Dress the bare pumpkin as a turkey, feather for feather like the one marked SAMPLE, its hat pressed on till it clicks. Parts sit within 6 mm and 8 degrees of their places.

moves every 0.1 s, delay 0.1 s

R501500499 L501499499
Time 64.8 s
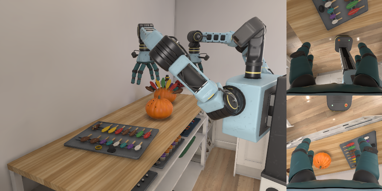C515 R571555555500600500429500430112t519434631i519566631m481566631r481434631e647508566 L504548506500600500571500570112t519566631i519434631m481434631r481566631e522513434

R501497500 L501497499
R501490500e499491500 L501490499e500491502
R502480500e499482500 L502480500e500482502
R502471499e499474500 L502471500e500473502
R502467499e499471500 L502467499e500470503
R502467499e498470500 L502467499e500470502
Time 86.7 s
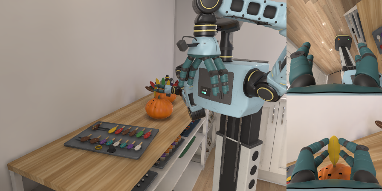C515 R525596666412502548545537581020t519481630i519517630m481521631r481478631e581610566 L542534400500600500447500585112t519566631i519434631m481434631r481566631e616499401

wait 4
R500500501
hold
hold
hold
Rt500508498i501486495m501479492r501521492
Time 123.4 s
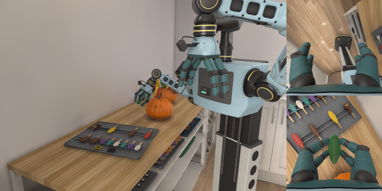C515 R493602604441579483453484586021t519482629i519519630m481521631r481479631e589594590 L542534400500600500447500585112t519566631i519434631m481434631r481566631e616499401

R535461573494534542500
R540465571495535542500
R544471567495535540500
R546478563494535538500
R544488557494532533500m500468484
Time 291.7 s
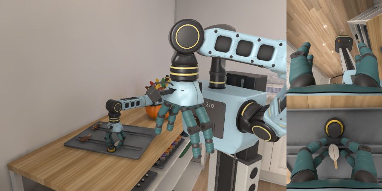C515 R461643527500600500406500535031t519476631i519524631m481524631r481476631e521591575 L523556363500600500447500585112t519566631i519434631m481434631r481566631e597521364

hold
Rt500504500i500495500m500495500r500505500
hold
Rt500504500i500495500
Rt500504500i500495500m500501500r500499500
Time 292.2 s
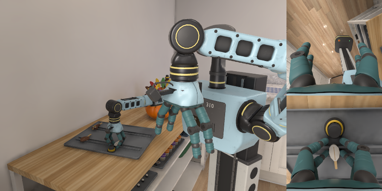C515 R462643527500600500406500535024t519480631i519520631m481522631r481479631e521591575 L523556363500600500447500585112t519566631i519434631m481434631r481566631e597521364

Rt500504500i500495500m500501500r500499500
Rt500504500i500495500
Rt500504500i500495500
Rt500504500i500495500
Rt500504500i500495500
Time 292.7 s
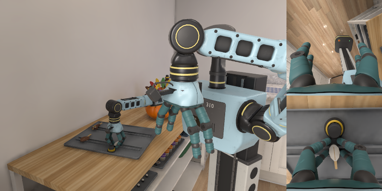C515 R461643527500600500406500535011t519486631i519513631m481523631r481478631e521591575 L523556363500600500447500585112t519566631i519434631m481434631r481566631e597521364

Rt500504500i500495500
Rt500504500i500495500
Rt500504500i500495500
Rt500504500i500496500
Rt500504500i500497500
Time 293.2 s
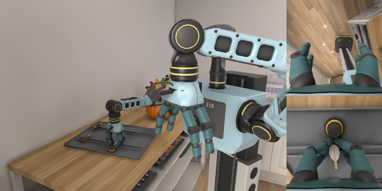C515 R461643527500600500406500535000t519492631i519507631m481523631r481478631e521591575 L523556363500600500447500585112t519566631i519434631m481434631r481566631e597521364

Rt500502499i500496498m500495499r500505499
Rt500503498i500493497m500493498r500507498
Rt500503500i500498499m500498500r500502500
Rt500504499i500494498m500496499r500505499
Rm500495499
hold
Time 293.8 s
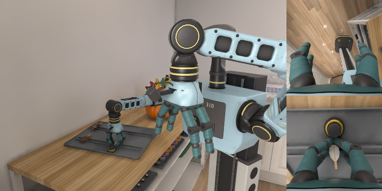C515 R461643527500600500406500535000t519493631i519506631m481522631r481479631e521591575 L523556363500600500447500585112t519566631i519434631m481434631r481566631e597521364

hold
Ri500494497
hold
Rt500503498
hold
Rt500502499i500495498
hold
hold
hold
hold
hold
Ri500496498
hold
hold
hold
Rt500502499
hold
hold
hold
Ri500496498
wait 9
Ri500497498
R501499500t500501499
R501496500
R501493500
R501488500t500502499
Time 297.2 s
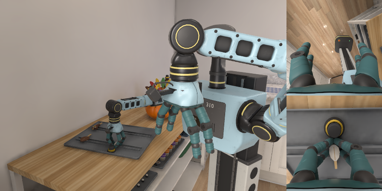C515 R461643527500600500406500535000t519492631i519506630m481522631r481479631e521591575 L523556363500600500447500585112t519566631i519434631m481434631r481566631e597521364

R501485500
R501482500
R501482500
R501486500
hold
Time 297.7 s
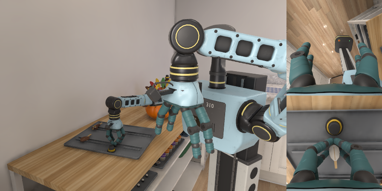C515 R461638527500600500406500535000t519492630i519506630m481522631r481479631e520591575 L523556363500600500447500585112t519566631i519434631m481434631r481566631e597521364

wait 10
Ri500496499
hold
hold
Ri500496498
hold
hold
hold
hold
hold
hold
hold
hold
Ri500497498
hold
hold
hold
hold
hold
hold
R505490511498504504500e516507502
R509480524495509507500e535518502
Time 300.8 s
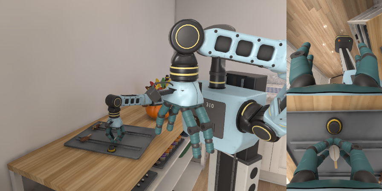C515 R461636527500600500406500535000t519492630i519506630m481522631r481479631e520591575 L523556363500600500447500585112t519566631i519434631m481434631r481566631e597521364

R517473543490515511500e560530499
R524470559487520514500
R530470569485523515500
R534469574485524516500
R537468575486524516500
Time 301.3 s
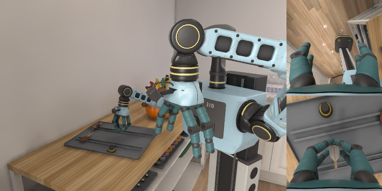C515 R468625545482597485417493555000t519493630i519506630m481522631r481479631e541602574 L523556363500600500447500585112t519566631i519434631m481434631r481566631e597521364

R539467574487525516500
R541466573488525517500e549507478
R542465572490525517500e545500482
R542463571491526518500
R543462570493526518500
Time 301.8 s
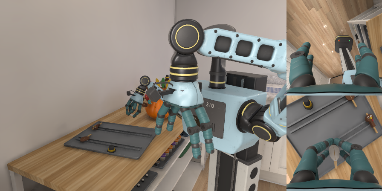C515 R481612573455587479441489580000t519493630i519506630m481522631r481479631e563609564 L523556363500600500447500585112t519566631i519434631m481434631r481566631e597521364

R543462568493527519500
R544462567494527520500
R544462566495527521500
R545462565496526522500i500496499
R546463565497526524500
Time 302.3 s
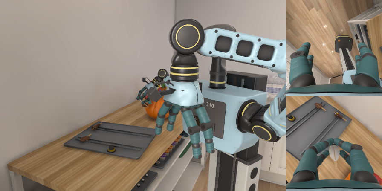C515 R497597600429570493476486596000t519493630i519506630m481522631r481479631e571610560 L523556363500600500447500585112t519566631i519434631m481434631r481566631e597521364

R546464565497527525500
R547466566496527526500
R547468566496526527500
R548472567495526529500
R547477567494525530500e497497504
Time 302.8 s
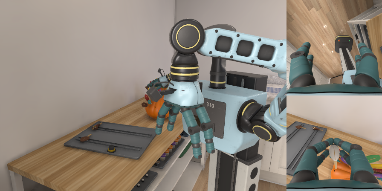C515 R514583626411543517514491599000t519492630i519506631m481522631r481479631e572609560 L523556363500600500447500585112t519566631i519434631m481434631r481566631e597521364

R545485567491525532500e500496503
R541496565490523531500e503495502
R530510557489520528500e501499500
R518521547490516524500e499503499
R505526533492511517500e495507498
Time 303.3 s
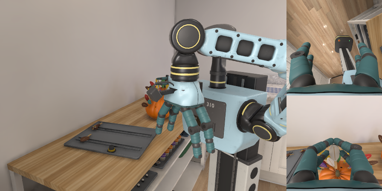C515 R530579651409511540541514590000t519492630i519505631m481522631r481479631e572607561 L523556363500600500447500585112t519566631i519434631m481434631r481566631e597521364

R497526520494507511500
R494518510
L500500499
hold
hold
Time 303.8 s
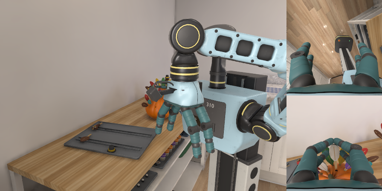C515 R529586658411502546545526585000t519492630i519505631m481522631r481479631e570609561 L523556363500600500447500585112t519566631i519434631m481434631r481566631e597521364

hold
hold
Ri500497498
hold
hold
hold
hold
R500500499
hold
hold
hold
hold
hold
hold
hold
hold
hold
hold
hold
Ri500496499
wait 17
R500501499
R501503499
R501505499500500501500
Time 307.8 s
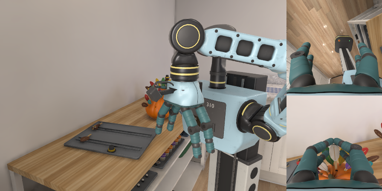C515 R529586658412502547546526585000t519492630i519506631m481522631r481479631e569610561 L523556363500600500447500585112t519566631i519434631m481434631r481566631e597521364

R500507499
R500507498
R500508498
R500507498e502502496
R500507498i500497498e504501496
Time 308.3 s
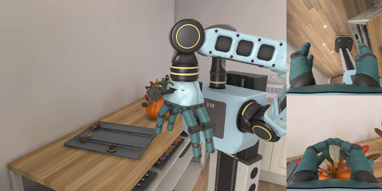C515 R529589658412502547545526585000t519492630i519506631m481522631r481479631e569611560 L523556363500600500447500585112t519566631i519434631m481434631r481566631e597521364

R500507498e505501496
R500508498e504501496
R499508498e503502496
R499508498
R500508499
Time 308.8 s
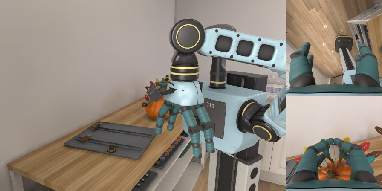C515 R529592657412502547545526585000t519493630i519506630m481522631r481479631e570611558 L523556363500600500447500585112t519566631i519434631m481434631r481566631e597521364

R500507499
R500507499
R500507498
R500505498
R500503499
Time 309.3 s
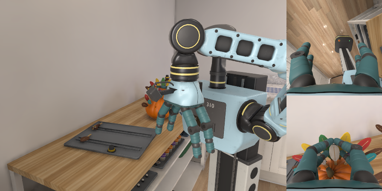C515 R528595657412502547545526585000t519493630i519506630m481522631r481479631e570612557 L523556363500600500447500585112t519566631i519434631m481434631r481566631e597521364

hold
hold
hold
hold
hold
Ri500496499
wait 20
Rt500500499i500499499m500496499r500504499
Rt500492500i500508500m500499499r500501499
Rt500484501i500517501m500501500r500498500
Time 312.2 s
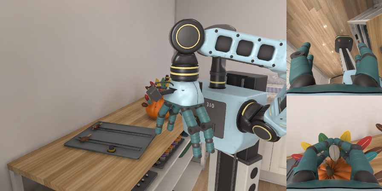C515 R528596657412502547545526585000t519492630i519506631m481522631r481479631e570613557 L523556363500600500447500585112t519566631i519434631m481434631r481566631e597521364

Rt500484501i500519501m500502500r500497500
Rm500502500r500497500
Ri500507500r500498500
Rt500499500r500499500
hold
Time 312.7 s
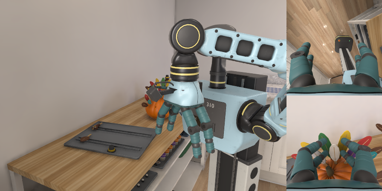C515 R528596657412502547545526585033t519475631i519525631m481524631r481476631e570613557 L523556363500600500447500585112t519566631i519434631m481434631r481566631e597521364

R501499499i500499500
R503499498t500501500
R507499496
R512499493
R516498484503499497500t500502500i500496499m500497499r500504499
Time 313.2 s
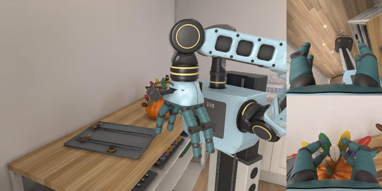C515 R529596656412502547545526585033t519475631i519524631m481524631r481476631e570613557 L523556363500600500447500585112t519566631i519434631m481434631r481566631e597521364

R520495469507496492500t500507498i500488496m500489497r500512497
R513492451513491484500t500503499i500495498m500496499r500504499
R499489435520485477500t500507498i500489497m500489497r500510497
R481489427526479473500t500498502i500505502m500504502r500495502
R464492426531474472500t500498502r500495502
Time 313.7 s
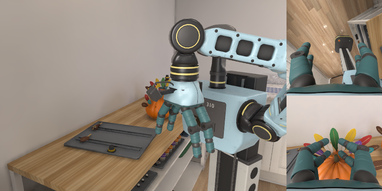C515 R534594644409509542542510590019t519481630i519516629m481517629r481483629e577615549 L523556363500600500447500585112t519566631i519434631m481434631r481566631e597521364

R451497430533470473500
R443502435536468475500
R437506441538468478500
R433510446540468481500
R428515452541470483500
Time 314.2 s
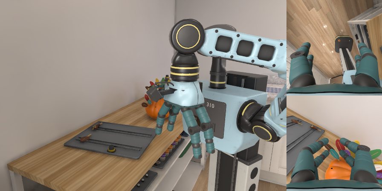C515 R516593616406529517504460591026t519479632i519522631m481521631r481479631e579617543 L523556363500600500447500585112t519566631i519434631m481434631r481566631e597521364

R425519458543472485500
R422524464544476486500
R420527469545480487500
R419530474544486486500
R419532478543491486500
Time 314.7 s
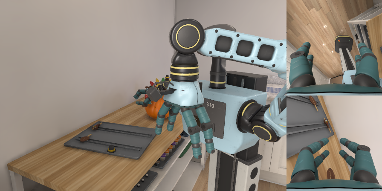C515 R487602600410544505464421550027t519479632i519522631m481522631r481479631e573620545 L523556363500600500447500585112t519566631i519434631m481434631r481566631e597521364

R418535482539497483500e468505516
R418536486534503481500e457503523
R417536489526508476500e440498532
R418535491516513471500
R421531493505516466500
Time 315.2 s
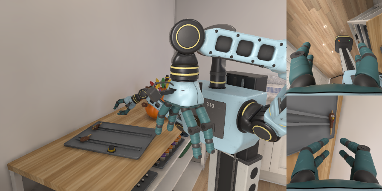C515 R456616594422557526442419508027t519479632i519522631m481522631r481479631e559622552 L523556363500600500447500585112t519566631i519434631m481434631r481566631e597521364

R428526494495517462500
R440518495486516461500
R452509495480513462500
R465502495477509466500
R475497495477506472500
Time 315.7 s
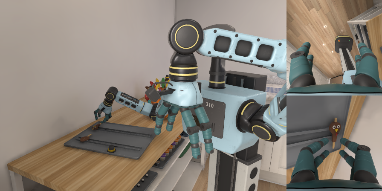C515 R428629591464588531414456525027t519479632i519522631m481522631r481478631e519608565 L522556363500600500447500585112t519566631i519434631m481434631r481566631e597521364

R484495496480503478500
R490495498483502484500
R495496500487501489500
R497497501491500493500
R499498500494499496500
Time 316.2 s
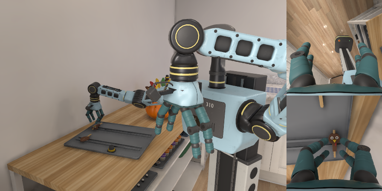C515 R421630588495600507407493536027t519479632i519522631m481522631r481478631e496587563 L523556363500600500447500585112t519566631i519434631m481434631r481566631e597521364

R499500499496499497500
R500500499497499498500
hold
R501500499
hold
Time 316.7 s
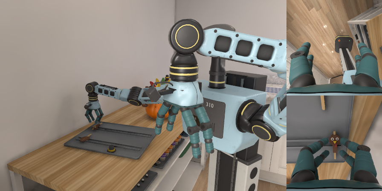C515 R420630588500600500406500535027t519479632i519522631m481522631r481478631e491582559 L523556363500600500447500585112t519566631i519434631m481434631r481566631e597521364

R502499499
hold
hold
hold
hold
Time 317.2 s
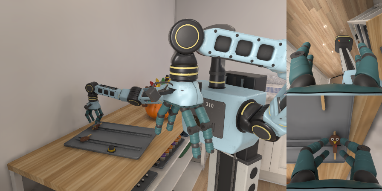C515 R420630587500600500406500535027t519479632i519522631m481522631r481478631e491582559 L523556363500600500447500585112t519566631i519434631m481434631r481566631e597521364

hold
R503499500
hold
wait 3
R501507500499500500500
R501514500498500500500
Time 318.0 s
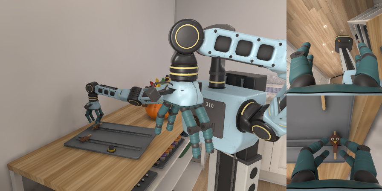C515 R420630588500600500406500535027t519479632i519522631m481522631r481478631e491583559 L523556363500600500447500585112t519566631i519434631m481434631r481566631e597521364

R500521501
R500523501
R500521500499500500500
R501518499
R502513499
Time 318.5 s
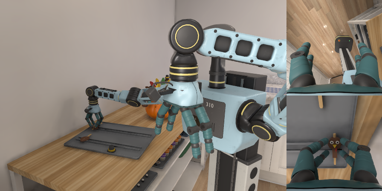C515 R420638588500600498406501535027t519479632i519522631m481522631r481478631e489583557 L522556363500600500447500585112t519566631i519434631m481434631r481566631e597521364

R502509500
R502505500
hold
R502501499
hold
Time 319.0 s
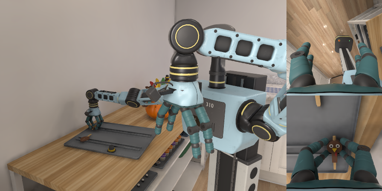C515 R420642588500600498406501535027t519479632i519522631m481522631r481478631e488584555 L523556363500600500447500585112t519566631i519434631m481434631r481566631e597521364

Rt500506500i500495500m500494500r500505500
hold
Rt500506500i500495500m500494500r500505500
Rt500503499i500498499m500497499r500502499
Rt500510496i500486495m500486494r500513495
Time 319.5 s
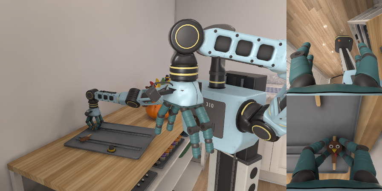C515 R420642588500600498406501535020t519483632i519519631m481519632r481481632e488584555 L523556363500600500447500585112t519566631i519434631m481434631r481566631e597521364

Rt500517492i500475489m500474488r500525489
Rt500522489i500468483m500468482r500531483
Rt499520490i500471484
R502497499t498517492i500472485m500469483
R502494499i500474486m500470484r500530484
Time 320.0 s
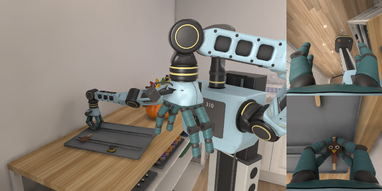C515 R420642588500600498406501535007t521490628i519514630m481516631r481483631e488584555 L523556363500600500447500585112t519566631i519434631m481434631r481566631e597521364

R502490500i500476487
R502485500
R502482500i500478489
R502481499
R502483499
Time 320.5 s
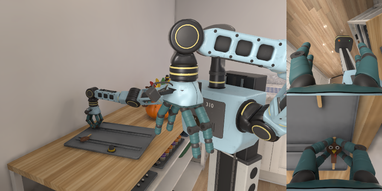C515 R420638588500600498406501535003t521491628i519511628m481517631r481483631e489583556 L523556363500600500447500585112t519566631i519434631m481434631r481566631e597521364

hold
hold
hold
hold
hold
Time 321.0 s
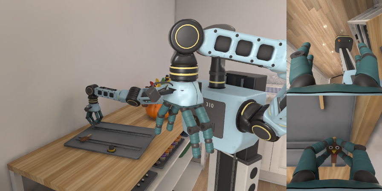C515 R420634588500600498406501535003t520491628i519511629m481517631r481483631e489582557 L523556363500600500447500585112t519566631i519434631m481434631r481566631e597521364

R501496499502502502500
R500493499504503504500
R500492497506505506500
R501493496508507508500
R502496493511509511500
R504497491514510515500
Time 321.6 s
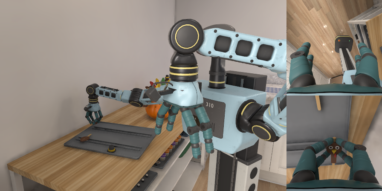C515 R419633588495600503408494539004t521491628i519511629m481517631r481482631e494586561 L523556363500600500447500585112t519566631i519434631m481434631r481566631e597521364

R508497490517512521500
R514495490519513527500
R523491491519514534500
R533485493516513540500
R547476495510510545500
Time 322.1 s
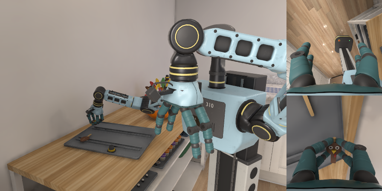C515 R421632584470591527421460547004t521491628i519512629m481517631r481482631e512601567 L523556363500600500447500585112t519566631i519434631m481434631r481566631e597521364

R560468499502506546500e604552474
R571461504493503544500e605541464
R577457510486501539500e599528457
R580456514480500533500i500478488r500532482e585516456
R580456517477499528500
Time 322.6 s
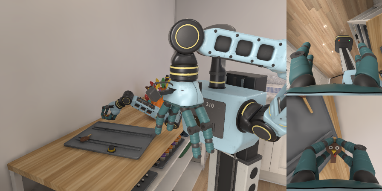C515 R442619583427561532461425554004t521491628i519512629m481517631r481482631e550620558 L523556363500600500447500585112t519566631i519434631m481434631r481566631e597521364

R579458520474499524500
R577459522472500521500
R577461525471502518500
R577462527471503517500
R576464530472505515500
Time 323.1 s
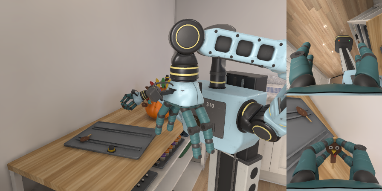C515 R472602591411542515484439578004t521491628i519512629m481517631r481482631e572621545 L523556363500600500447500585112t519566631i519434631m481434631r481566631e596521364

R576466532474507515500
R575469535476509514500
R575472538478511514500
R575475541481513514500
R574478544483515513500
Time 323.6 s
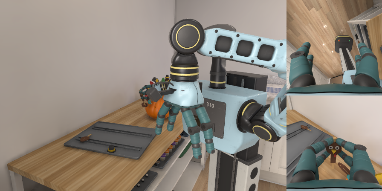C515 R501589603405530512502467594004t521491628i519512629m481517631r481482631e580617541 L523556363500600500447500585112t519566631i519434631m481434631r481566631e596521364

R573483547486517513500
R571487550489518514500
R567493552492518514500
R561499553494518513500
R550507551496517511500
